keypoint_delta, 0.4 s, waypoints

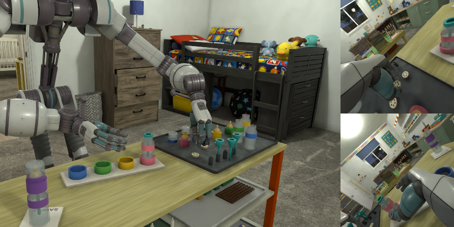R -164 405 1073, 97 24 9, 9 0 -100, 72, tips 21 12 153, 30 104 155, 6 104 154. L 138 450 1209, 0 100 1, -39 -1 92, 21, tips 22 -37 153, 30 -78 155, 6 -79 154. Base. Camera 509, 1 27 96, 100 -4 0

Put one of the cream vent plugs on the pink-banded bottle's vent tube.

R500500500499500504500501495t500500500i500500500m500500500 L433437458507500485493499512t501481495i499514496m500508498 B500500500
